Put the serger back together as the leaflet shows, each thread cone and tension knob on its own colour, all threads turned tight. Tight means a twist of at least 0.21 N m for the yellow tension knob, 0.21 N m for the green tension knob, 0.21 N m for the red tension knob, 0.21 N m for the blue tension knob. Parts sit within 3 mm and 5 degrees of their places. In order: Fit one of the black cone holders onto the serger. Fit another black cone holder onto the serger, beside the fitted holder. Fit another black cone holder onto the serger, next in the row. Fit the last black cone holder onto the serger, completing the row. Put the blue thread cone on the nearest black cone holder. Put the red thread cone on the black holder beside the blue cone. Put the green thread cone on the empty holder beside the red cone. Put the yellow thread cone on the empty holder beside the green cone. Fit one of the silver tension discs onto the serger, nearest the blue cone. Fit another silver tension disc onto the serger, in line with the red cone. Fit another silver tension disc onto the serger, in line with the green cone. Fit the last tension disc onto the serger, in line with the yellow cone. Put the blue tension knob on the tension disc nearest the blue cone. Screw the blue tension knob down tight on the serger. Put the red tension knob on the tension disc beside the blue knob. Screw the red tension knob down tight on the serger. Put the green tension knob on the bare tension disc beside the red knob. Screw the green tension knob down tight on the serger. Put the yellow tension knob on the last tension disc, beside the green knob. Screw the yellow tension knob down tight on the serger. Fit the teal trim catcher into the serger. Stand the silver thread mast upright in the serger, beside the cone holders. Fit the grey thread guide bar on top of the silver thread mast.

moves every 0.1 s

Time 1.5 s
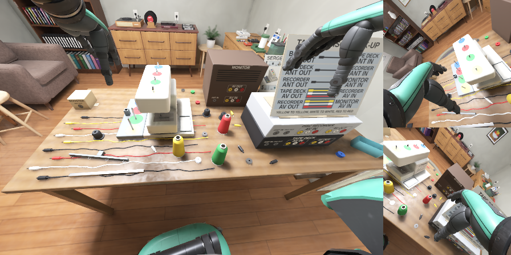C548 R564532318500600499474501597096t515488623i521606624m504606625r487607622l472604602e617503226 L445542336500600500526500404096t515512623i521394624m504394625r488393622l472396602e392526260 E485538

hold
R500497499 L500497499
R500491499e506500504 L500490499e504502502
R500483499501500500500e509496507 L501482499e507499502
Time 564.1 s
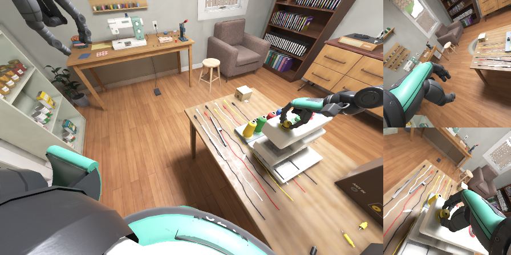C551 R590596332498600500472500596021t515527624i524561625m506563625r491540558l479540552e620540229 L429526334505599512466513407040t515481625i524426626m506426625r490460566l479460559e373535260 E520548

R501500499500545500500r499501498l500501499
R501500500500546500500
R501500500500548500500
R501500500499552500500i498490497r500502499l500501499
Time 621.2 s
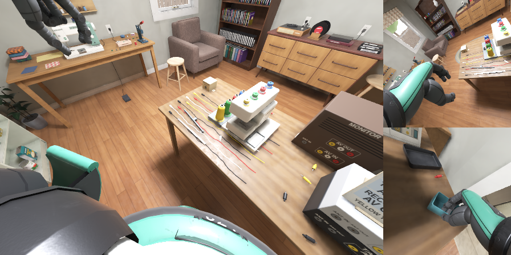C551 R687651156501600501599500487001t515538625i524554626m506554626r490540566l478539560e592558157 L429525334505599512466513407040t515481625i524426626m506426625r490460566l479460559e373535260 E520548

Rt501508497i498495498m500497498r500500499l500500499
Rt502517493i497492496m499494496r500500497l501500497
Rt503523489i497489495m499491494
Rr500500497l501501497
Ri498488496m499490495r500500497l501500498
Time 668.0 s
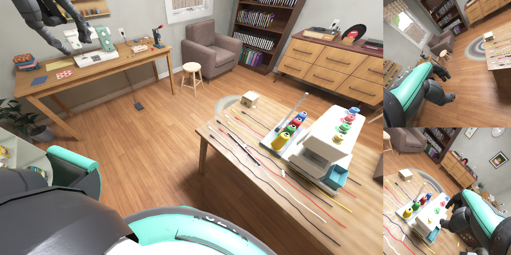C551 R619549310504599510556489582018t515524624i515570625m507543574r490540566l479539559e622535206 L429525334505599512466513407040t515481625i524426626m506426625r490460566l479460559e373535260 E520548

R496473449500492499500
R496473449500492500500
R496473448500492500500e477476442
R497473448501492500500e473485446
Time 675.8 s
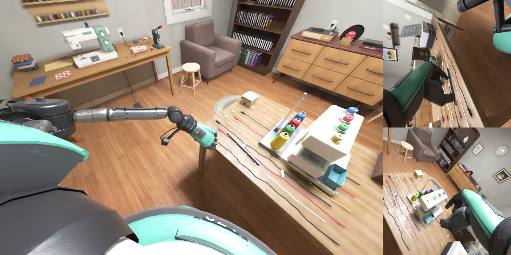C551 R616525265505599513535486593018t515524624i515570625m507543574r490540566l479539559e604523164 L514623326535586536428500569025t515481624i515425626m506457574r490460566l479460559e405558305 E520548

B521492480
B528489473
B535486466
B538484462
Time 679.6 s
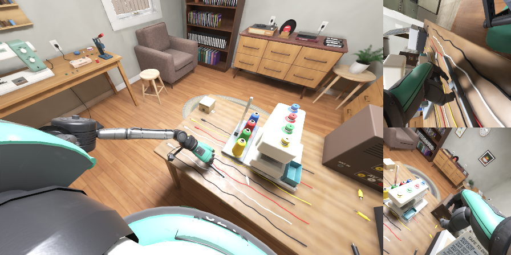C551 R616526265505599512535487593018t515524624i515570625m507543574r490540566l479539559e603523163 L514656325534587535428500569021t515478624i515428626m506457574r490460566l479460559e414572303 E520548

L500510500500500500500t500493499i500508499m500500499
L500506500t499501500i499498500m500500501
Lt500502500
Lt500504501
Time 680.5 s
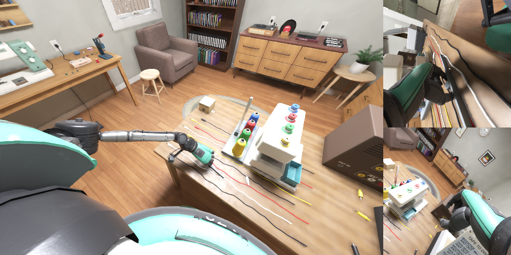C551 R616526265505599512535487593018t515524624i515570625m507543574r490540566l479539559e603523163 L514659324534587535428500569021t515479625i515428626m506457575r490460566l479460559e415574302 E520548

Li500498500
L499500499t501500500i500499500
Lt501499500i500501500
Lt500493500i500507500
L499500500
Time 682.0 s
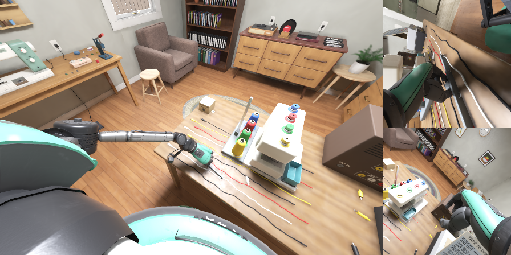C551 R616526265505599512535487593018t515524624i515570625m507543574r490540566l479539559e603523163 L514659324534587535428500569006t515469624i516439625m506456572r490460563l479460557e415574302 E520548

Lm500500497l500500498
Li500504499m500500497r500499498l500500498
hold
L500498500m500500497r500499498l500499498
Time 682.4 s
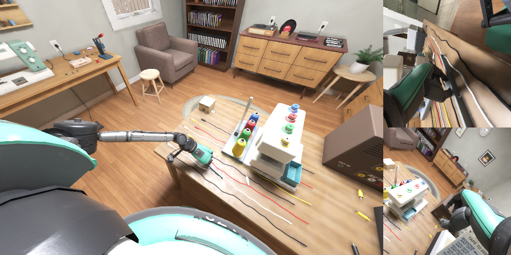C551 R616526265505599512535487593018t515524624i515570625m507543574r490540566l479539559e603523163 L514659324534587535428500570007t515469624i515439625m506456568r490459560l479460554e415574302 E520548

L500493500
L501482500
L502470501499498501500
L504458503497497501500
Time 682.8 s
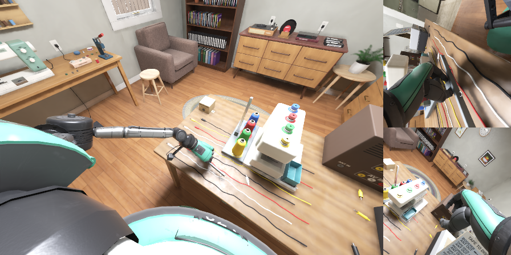C551 R616525265505599512535487593018t515524624i515570625m507543574r490540566l479539559e603523163 L514649324533588535427500568007t515469624i515439625m506456566r490459559l478459553e412570303 E520548

L505449505496496501500e492477510
L507444506496495501500t500495498i501505498r500499500e494475511
L508442506495494502500
L509442506495493502500t500494498i501506498m500499499r500499499
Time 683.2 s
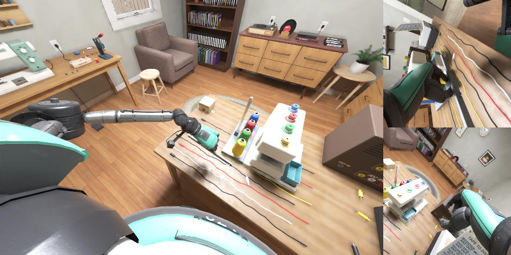C551 R616525265505599512535487593018t515524624i515570625m507543574r490540566l479539559e603523163 L517629326529590532423503563006t515469624i516439625m506456566r490458559l478459553e410561307 E520548

L509442506495493502500t500495499i501505499
L508443506494494502500t500496499i500504499
L508443507494494501500t500495499
L509442506495494501500t500496499e506479510
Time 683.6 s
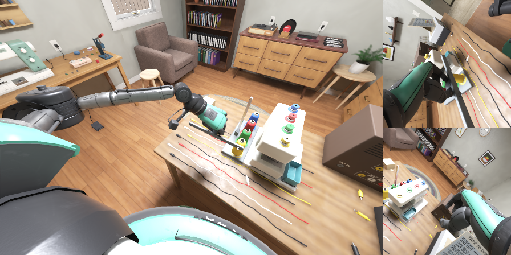C551 R616525265505599512535487593018t515524624i515570625m507543574r490540566l479539559e603523163 L521602329524593527416506554007t515469624i515439625m507455565r490458558l478459553e410553310 E520548

L509442506495494502500e508478511
L509446507495493502500m500500501e511480511
L510452508494492501500e513484510
L512463510492490501500e514488509
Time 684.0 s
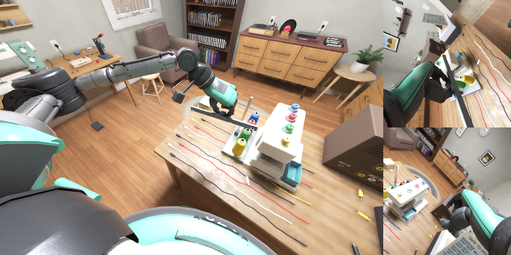C551 R616525265505599512535487593018t515524624i515570625m507543574r490540566l479539559e603523163 L525580333519596522410508544007t515469624i515439625m507455566r490458558l478459553e414545315 E520548

L515476512490488500500e518492509
L518488515489487499500
L519495516488486499500
L519498516488485499500
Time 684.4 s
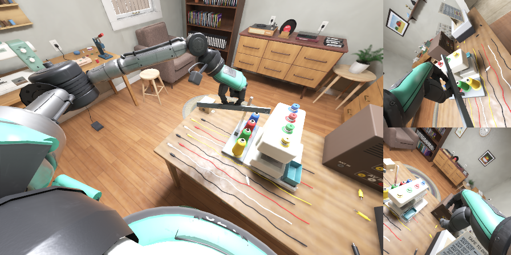C551 R616525265505599512535487593018t515524624i515570625m507543574r490540566l479539559e603523163 L532576338516598508404514524007t515469624i515439625m507455566r490458558l478459553e422543318 E520548

L519500517488484499500t501494499i501505499
L519500517488484498500t501493498i501507498m500500499
L519499516488484497500t501492498i501508498m500500498r500499499l500499499
L518499516489485496500t501491497i502510497
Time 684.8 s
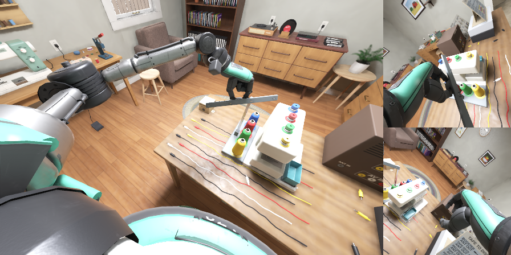C551 R616525265505599512535487593018t515524624i515570625m507543574r490540566l479539559e603523163 L540576345519598494402519498006t515468624i515439625m507455565r490457558l478459552e430544320 E520548

L518500516490485496500t501490497i502511497m500500498r499499498l500499499
L518500517490484495500t501489497i502512496l500500499
L518500516489484493500t501490498i501510497
L517500516489484493500t501489497i501511496e509502501
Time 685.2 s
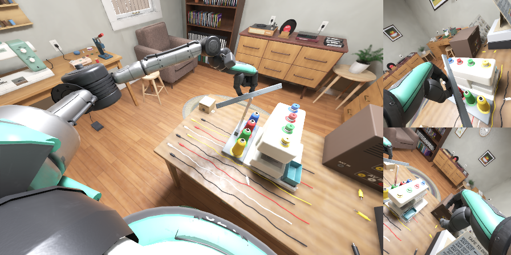C551 R616525265505599512535487593018t515524624i515570625m507543574r490540566l479539559e603523163 L548576351529594484407524472006t515469624i516440625m507455563r489457556l478458551e435545321 E520548

L517501516490484493500e509501501
L518500516491485493500
L518501515491485492500
L518500515491484491500
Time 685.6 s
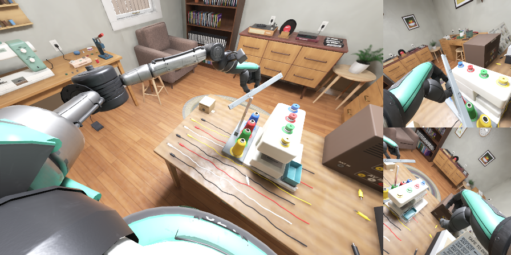C551 R616525265505599512535487593018t515524624i515570625m507543574r490540566l479539559e603523163 L557576358543588479418527449006t515469624i516440625m507455563r489457556l478458551e440547321 E520548

L517501515492484491500
L516501514493485491500
L516501514494485491500
L514501512495487492500
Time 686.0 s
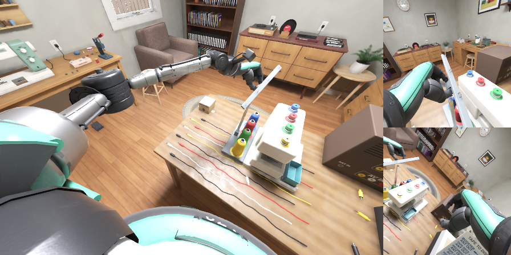C551 R616525265505599512535487593018t515524624i515570625m507543574r490540566l479539559e603523163 L563576363556580480433530432006t515469624i516440625m507455563r489457556l478458551e443549321 E520548

L510500508496490494500
L505500505498494496500t501490497i501509497
L502499502499498498500t501494499i501505499
Lt501496499i501504499m500500501r500500501
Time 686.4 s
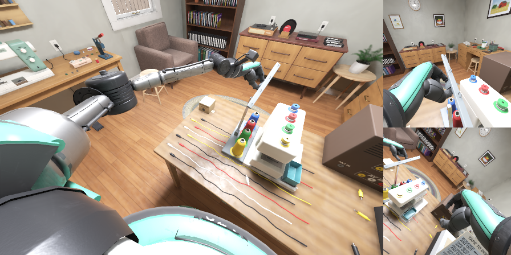C551 R616525265505599512535487593018t515524624i515570625m507543574r490540566l479539559e603523163 L566576366563576482442531425006t515469624i516439625m507455563r489457556l478458551e445550321 E520548

Lm500500502r500501501l501500501
Lr500501502
L499500498500500499500m500500502l501501502
L497502497499500498500
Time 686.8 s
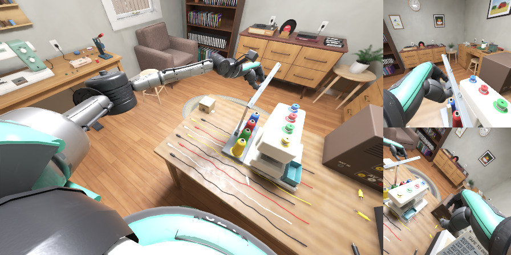C551 R616525265505599512535487593018t515524624i515570625m507543574r490540566l479539559e603523163 L566576365564575482442531425007t515469624i516439625m507456565r490458558l478459553e445550321 E520548

L493504495497500497500
L488506492496501495500e486505499
L486508491496502494500
L487509491496502494500
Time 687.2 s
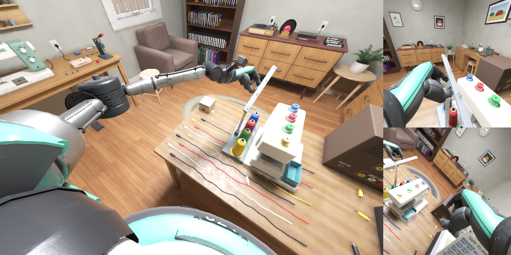C551 R616525265505599512535487593018t515524624i515570625m507543574r490540566l479539559e603523163 L562579362569569477443531424007t515469624i516439625m507455566r490458558l478459553e439552320 E520548

L490509492496501496500t501495499i500504499
L494508494497501497500
L497507497
L499505499
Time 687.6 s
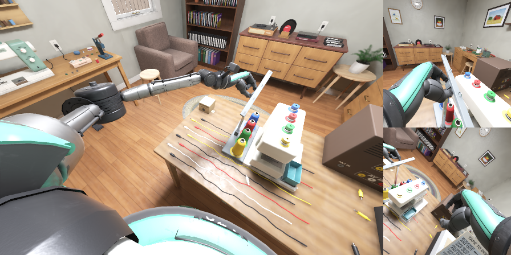C551 R616525265505599512535487593018t515524624i515570625m507543574r490540566l479539559e603523163 L559582360571566474444531423007t515469624i516439625m507455566r490458558l478459553e436556318 E520548

L500502500
hold
hold
hold
L499501500500501499500
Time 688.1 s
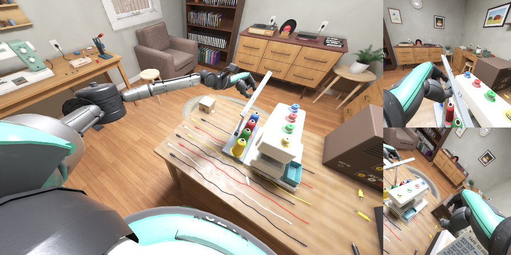C551 R616525265505599512535487593018t515524624i515570625m507543574r490540566l479539559e603523163 L560582360571566474444531423007t515469624i515439625m507455566r490458558l478459553e436556318 E520548

L499503500
L500504500500501499500
L500504500
L500504501
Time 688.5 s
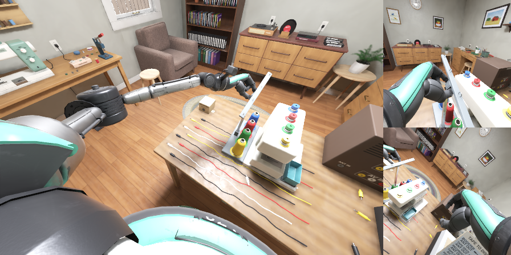C551 R616525265505599512535487593018t515524624i515570625m507543574r490540566l479539559e603523163 L559584360571565473443532424007t515469624i515439625m507455566r490458558l478459553e436558318 E520548

L499502501501500500500
L499501502
L499501503500500500500
L500500503498500500500
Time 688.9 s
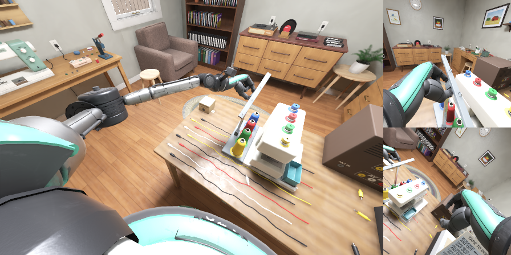C551 R616525265505599512535487593018t515524624i515570625m507543574r490540566l479539559e603523163 L559585361571565474443532425007t515469624i515439625m507455566r490458558l478459553e436559317 E520548

L499500503497500499500
L499500502493500498500
L500502502489500498500
L500501503487500498500
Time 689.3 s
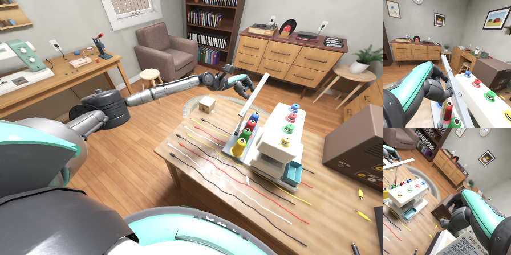C551 R616525265505599512535487593018t515524624i515570625m507543574r490540566l479539559e603523163 L559585362572561468443526422007t515469624i515439625m507455566r490458558l478459553e438561317 E520548

L499502503487500498500
L499502502487500498500
L500502502487500498500
L500503502487500498500
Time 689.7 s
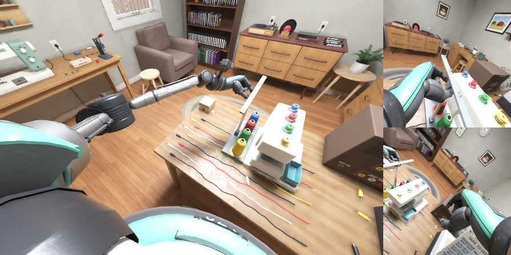C551 R616525265505599512535487593018t515524624i515570625m507543574r490540566l479539559e603523163 L559586362574552457444512418007t515469624i515439625m507455566r490458558l478459553e441563316 E520548

L499503502488500497500
L499503501488500498500
L499503501490500498500
L500503500494501499500
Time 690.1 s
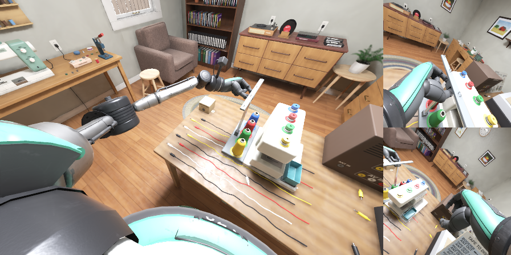C551 R616525265505599512535487593018t515524624i515570625m507543574r490540566l479539559e603523163 L559587363575542450444500417007t515469624i515439625m507455566r490458558l478459553e443565315 E520548

hold
L500501500499500500500
hold
hold
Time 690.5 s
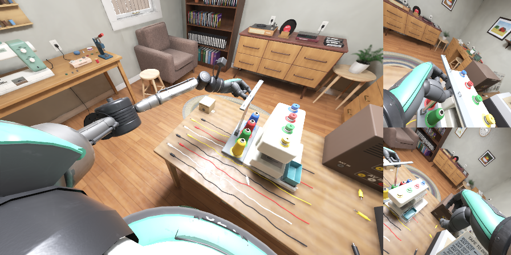C551 R616525265505599512535487593018t515524624i515570625m507543574r490540566l479539559e603523163 L559588363575539447444497417007t515469624i515439625m507455566r490458558l478459553e444566315 E520548

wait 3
L500501500501500500500
L500502500502500501500
L500504499502499502500
L500505499502499502500
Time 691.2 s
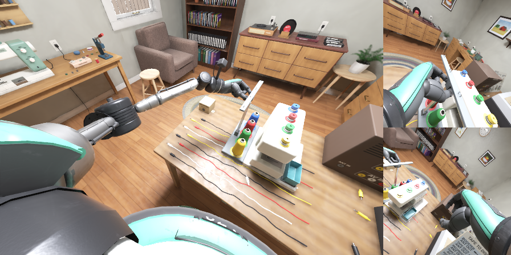C551 R616525265505599512535487593018t515524624i515570625m507543574r490540566l479539559e603523163 L559589363575542449444498417007t515469624i515439625m507455566r490458558l478459553e444566315 E520548

L500505499
L500505500501500501500
L500503500
L500502500e499497501
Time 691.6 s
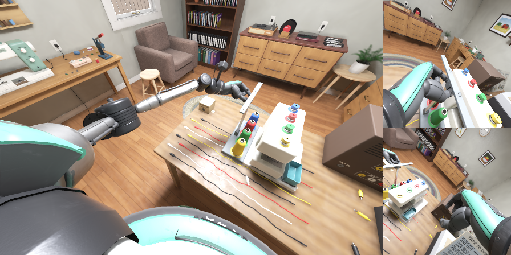C551 R616525265505599512535487593018t515524624i515570625m507543574r490540566l479539559e603523163 L559591363575543449444499417007t515469624i515439625m507455566r490458558l478459553e444566315 E520548

hold
hold
hold
hold
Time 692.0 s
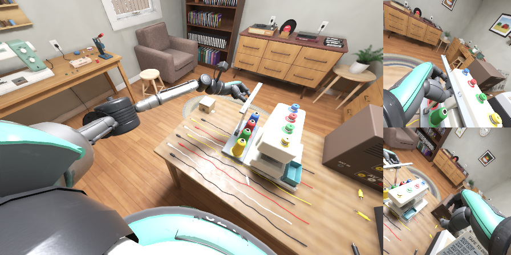C551 R616525265505599512535487593018t515524624i515570625m507543574r490540566l479539559e603523163 L559591363575543450445499417007t515469624i515439625m507455566r490458558l478459553e443566315 E520548

L500501500
hold
L500501500
L500501500
hold
Lt499495498i501506498
Lt500496499i501505499
Lt500499500i500501500
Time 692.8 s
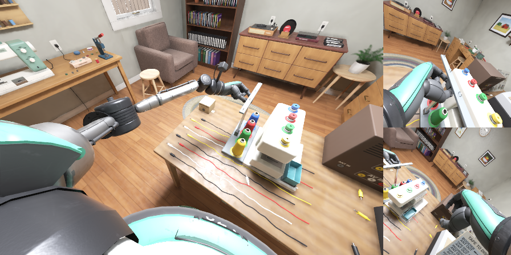C551 R616525265505599512535487593018t515524624i515570625m507543574r490540566l479539559e603523163 L559591363575543450444499417007t516469624i516439625m507455566r490458558l478459553e444566315 E520548

Lt500501500i500499500
Lt500501500i500498500
Lt500502500i500498500
Lt500502500i499497500
Lt500505500i499494500m500500501r500500501l500500501
Lt500506500i500493500m500502504r500501504l500500502
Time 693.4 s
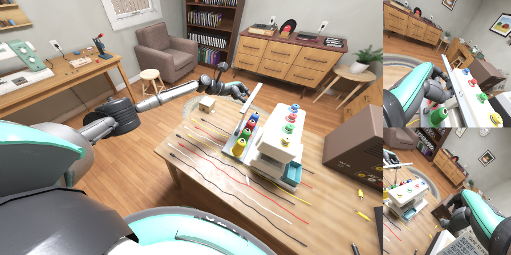C551 R616525265505599512535487593018t515524624i515570625m507543574r490540566l479539559e603523163 L559592363575544449444499417011t516472624i515436625m507455566r490458559l478459553e444566315 E520548

Li500494500m500501505r500501505l500500503
Lm499499504r500501505l500500503
Lm499500504r500501503
Lm500500502r500500502l500500502
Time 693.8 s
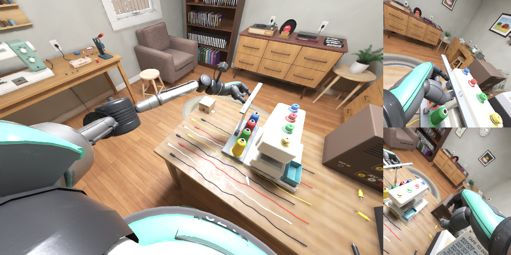C551 R616525265505599512535487593018t515524624i515570625m507543574r490540566l479539559e603523163 L559592363575543450444499417020t515477624i515428625m506456572r490460565l478460557e444566315 E520548

Lm500500502
L497499501m500500502r500500501
L494498503
L490494507l501501501
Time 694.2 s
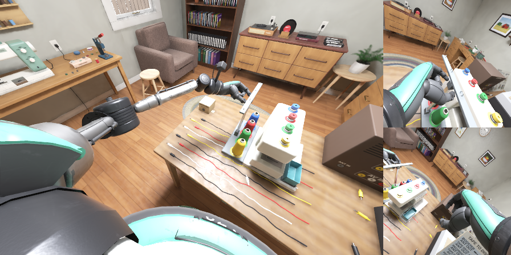C551 R616525265505599512535487593018t515524624i515570625m507543574r490540566l479539559e603523163 L558591363575544450444499417020t515477624i515428625m506457574r490460566l478460558e443566315 E520548

L487488509
L485479510
L484475510
L487476508
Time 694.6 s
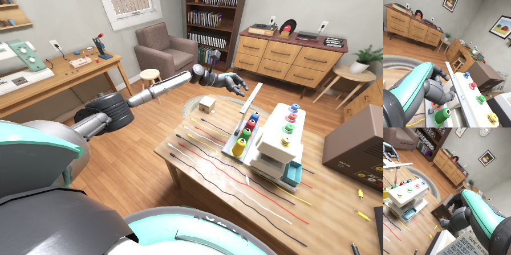C551 R616525265505599512535487593018t515524624i515570625m507543574r490540566l479539559e603523163 L552584367575544450445499417020t515477624i515428625m506457574r490460566l478461559e439563316 E520548

L491482505
L496490502
hold
hold
hold
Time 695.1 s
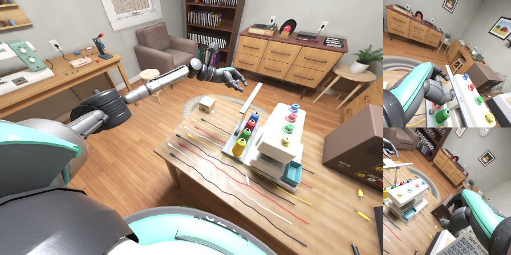C551 R616525265505599512535487593018t515524624i515570625m507543574r490540566l479539559e603523163 L550579369575544450445499417020t515477624i515428625m506457574r490460566l479461559e437561317 E520548

L493497498501499501500
L485493496503499503500
L473487492505498505500
L465483489506498507500e458478497
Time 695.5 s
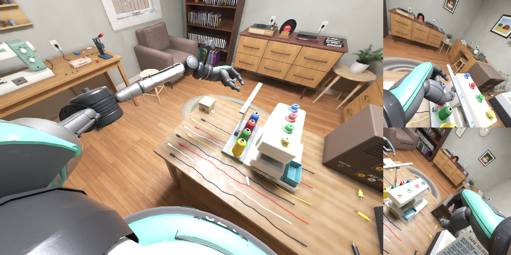C551 R616525265504599512535487593018t515524624i515570625m507543574r490540566l479539559e603523162 L546577368574547452446499416020t515477624i515428625m506457574r490460566l479461559e429558316 E520548

L459480487507497509500
L456478486507497510500t500503500i500497500
L455479486507497510500t500509500i500492500
L456479486507498510500t500514500i500487500
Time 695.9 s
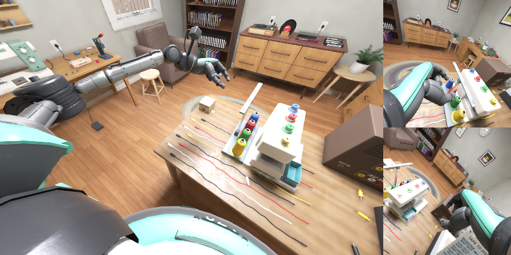C551 R616525265504599512535487593018t515524624i515570625m507543574r490540566l479539559e603523163 L526568362569562462451502413025t515480624i515425625m506457574r490460566l479461559e410547312 E520548

L458480486506498509500t500517500i500484500
L461481488506498508500t500518500i500483500
L470486491504499507500t500517500i500483499
L480490494503499505500t500516498i500485498
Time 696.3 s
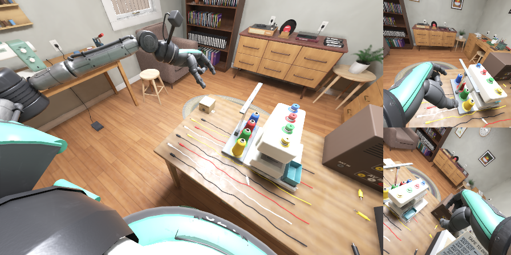C551 R616525265505599512535487593018t515524624i515570625m507543574r490540566l479539559e603523163 L510561357562572470453504412057t515503625i515404626m506457574r490460566l479461559e398540305 E520548

L490495496
L497498499t500505499
hold
hold
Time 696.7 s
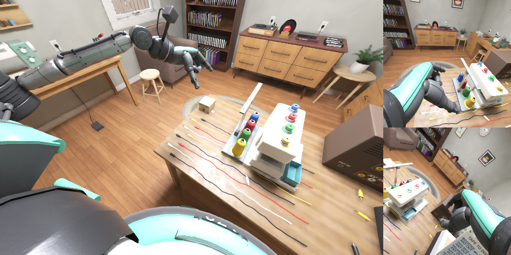C551 R616525265505599512535487593018t515524624i515570625m507543574r490540566l479539559e603523163 L507560356561574472454504411072t515512623i515394624m506457574r490460566l479461559e396539303 E520548

hold
hold
L500500500500500501500
hold
hold
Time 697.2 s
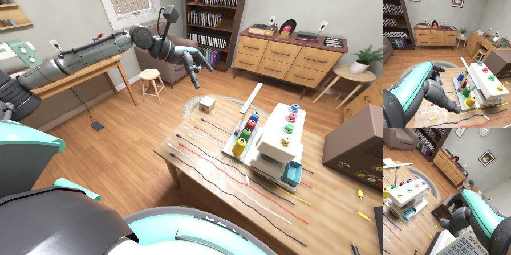C551 R616525265505599512535487593018t515524624i515570625m507543574r490540566l479539559e603523163 L507560356560575471454504412072t515512623i515394624m506457574r490460566l479461559e396539303 E520548

L500499500
hold
hold
hold
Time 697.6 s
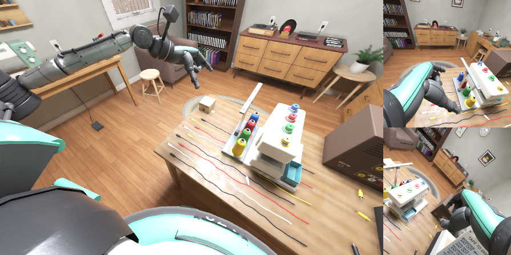C551 R616525265505599512535487593018t515524624i515570625m507543574r490540566l479539559e603523163 L507560356560575471454503411072t515512623i515394624m506457574r490460566l479461559e396539303 E520548

hold
hold
hold
hold
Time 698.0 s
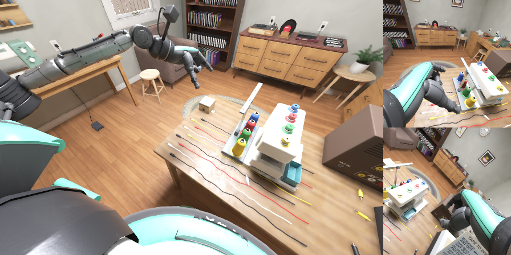C551 R616525265505599512535487593018t515524624i515570625m507543574r490540566l479539559e603523163 L507560356560575471454504411072t515512623i515394624m506457574r490460566l479461559e396539303 E520548

done
